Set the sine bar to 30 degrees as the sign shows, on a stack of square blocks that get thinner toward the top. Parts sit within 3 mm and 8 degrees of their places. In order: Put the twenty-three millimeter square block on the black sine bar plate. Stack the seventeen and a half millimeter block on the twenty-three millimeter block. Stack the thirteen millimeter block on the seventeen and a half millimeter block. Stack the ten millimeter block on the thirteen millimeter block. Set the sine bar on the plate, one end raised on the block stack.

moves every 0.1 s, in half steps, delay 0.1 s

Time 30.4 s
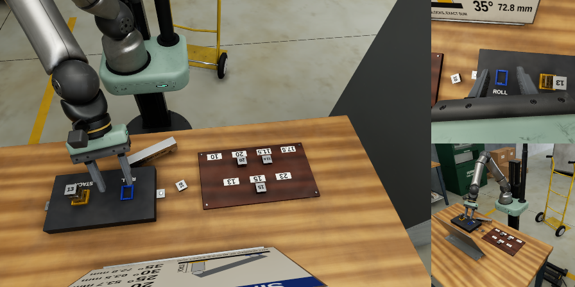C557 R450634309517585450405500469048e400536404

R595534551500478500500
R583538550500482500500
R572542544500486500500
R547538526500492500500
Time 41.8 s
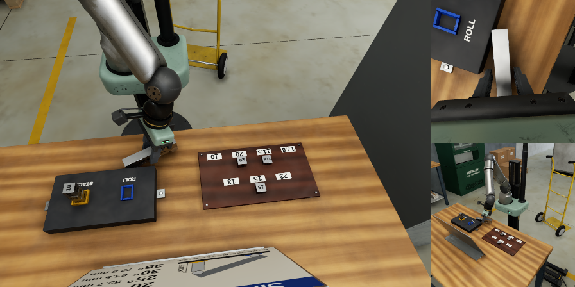C557 R457652340471594482449500586038e424538396

hold
R500500500
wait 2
R500488500
R500472500
R499448498497504503500
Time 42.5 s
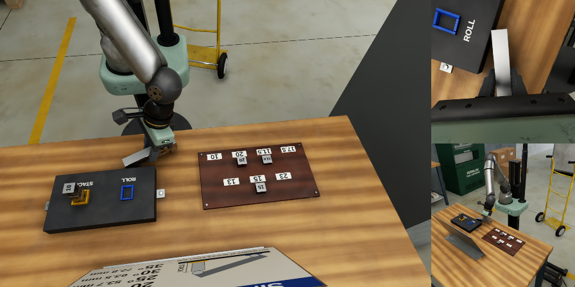C557 R457652340470594482449500586025e424537397

R494428492496510509500
R484432482492514517500
R472450471489518522500
R466464463488520524500
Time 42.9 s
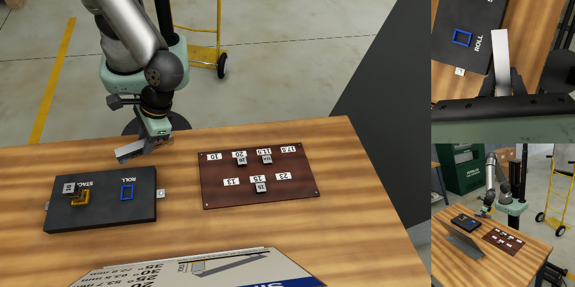C557 R455639338463591481454500589025e425534402

R462470460490522524500
R461476458490522524500
R461478458492520527500
R461476458494520527500
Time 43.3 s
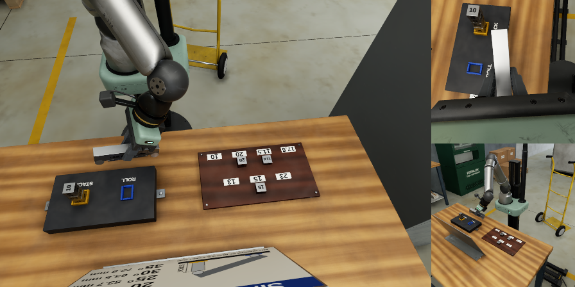C557 R447633329444581482470500595025e429538397

R461476458494520525500
R461482458495516521500
R462488460496512518500
R474500471498508510500e498522473
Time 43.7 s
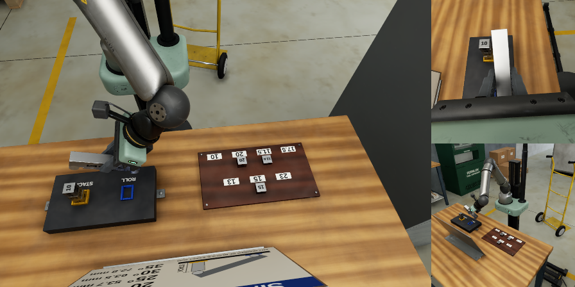C557 R437628318426567489485500599025e432545387

R487508487499502504500
hold
R500498500500500502500
hold
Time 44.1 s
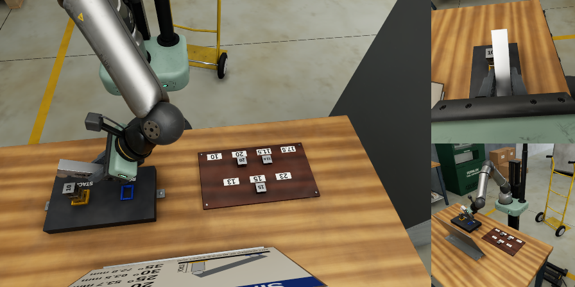C557 R434630315424564490487500599025e432547384

hold
R502496490
R503498478
R504508474
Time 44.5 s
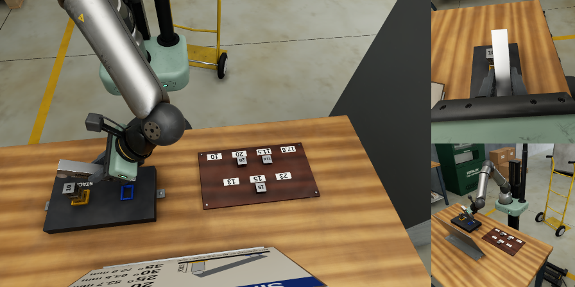C557 R434630314424564491488500599025e432549383

R503516478
R503518486
R501518494
R500516500
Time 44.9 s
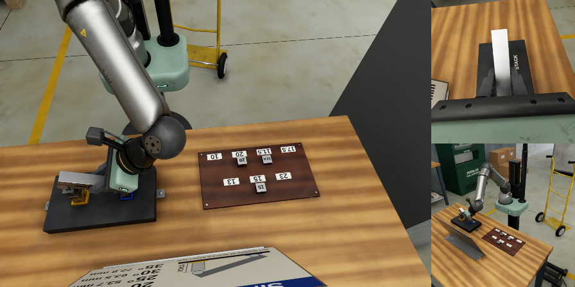C557 R435633310424564491488500599025e433552380

R500512500
R502506500
R500506500500500500523
hold
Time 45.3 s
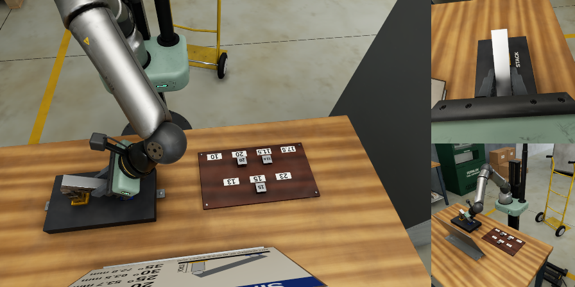C557 R435636309424564490488500599025e434553378

hold
hold
hold
hold
R506492501
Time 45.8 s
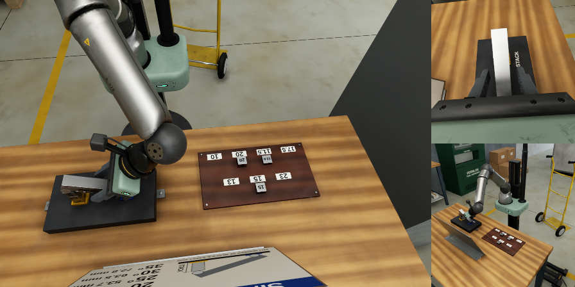C557 R435637309424564491488500599048e434553378

R514478503
R524458504
R532442503
R534434504
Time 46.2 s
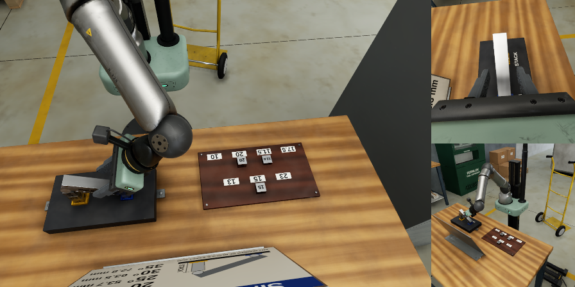C557 R438630310424564491488500599048e435552380

R534434504
R524452504
R514472501
R506486501
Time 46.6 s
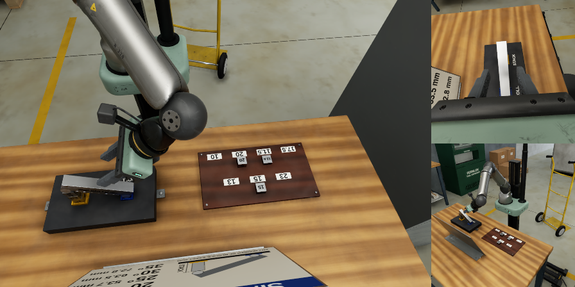C557 R445618311424564491488500599048e437549383

hold
R500500500
hold
hold
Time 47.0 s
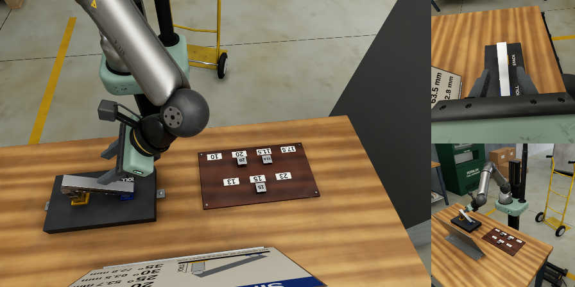C557 R445617311424564491488500599048e438549384

hold
hold
hold
hold
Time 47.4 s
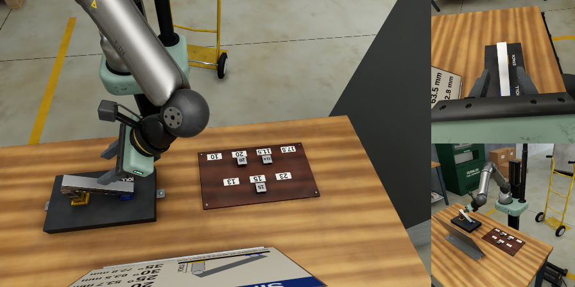C557 R445617311424564491488500599048e438549384

hold
hold
hold
hold
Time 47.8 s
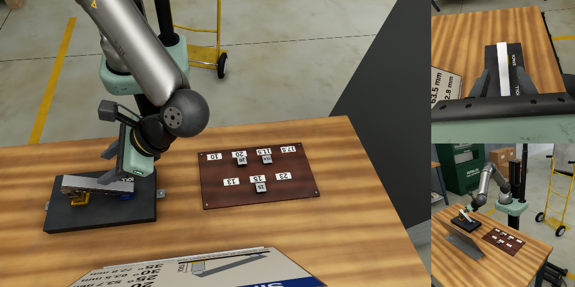C557 R445617311424564491488500599048e438549384

done
